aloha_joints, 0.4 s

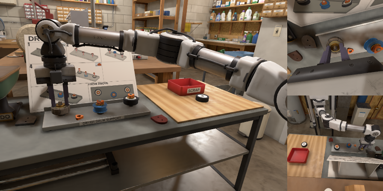R joints -14 100 -90 61 -82 95 -103, 698 458 864, 0 0 -100, -2 -100 0, 28. Torso joints 511. Base. Camera 82 455 1105, 84 -42 -35, -43 -90 4
[-0.245, 1.739, -1.567, 1.068, -1.425, 1.657, -1.800, 0.25, 0.511, 0.000, 0.000, 0.000]

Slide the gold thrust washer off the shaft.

[-0.249, 1.754, -1.559, 1.058, -1.417, 1.672, -1.804, 0.00, 0.511, 0.000, 0.000, 0.000]
